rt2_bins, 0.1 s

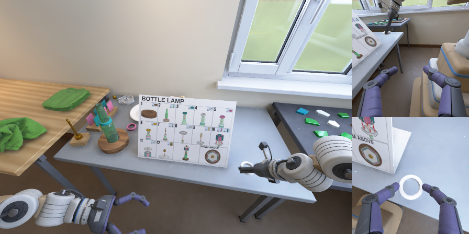R 454 -225 69, 51 17 -85, 32 -95 0, 48, tips 0 -32 146, 0 33 146. L 220 136 77, 16 -93 -34, -99 -17 0, 55, tips 0 36 146, 0 -36 147. Base. Head 10 40. Camera 114 15 585, 75 13 -64, 17 -99 0

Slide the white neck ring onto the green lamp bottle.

0 123 141 145 127 127 141 188 128 128 128 128 128 128 128 128 128 128 128 128 143 128 128 128 128 128 128 128 128 128 128 128
